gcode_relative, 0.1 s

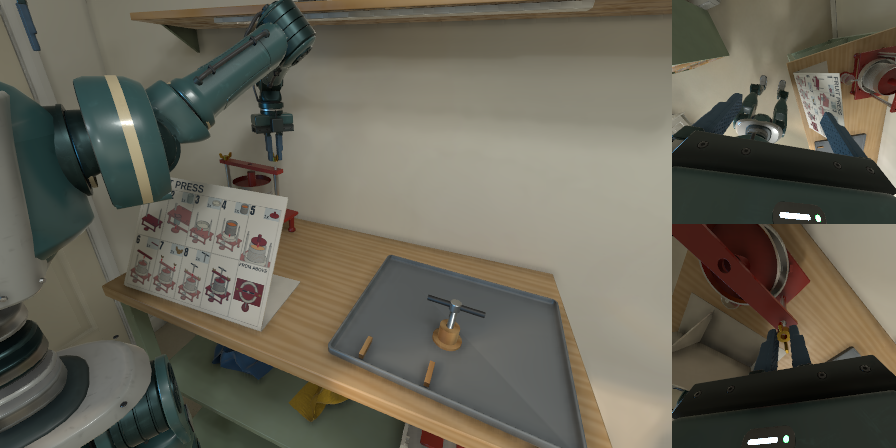R 363 -585 285, -1 0 -100, -10 -99 0, 17. L 412 -65 553, 0 0 -100, 0 -100 0, 110. Base. Camera -475 -191 522, 71 -54 -45, -59 -81 2

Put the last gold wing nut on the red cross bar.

T1 G91 G1 X0.0 Y0.0 Z0.0 A0.0 B0.0 C0.0 S0.0
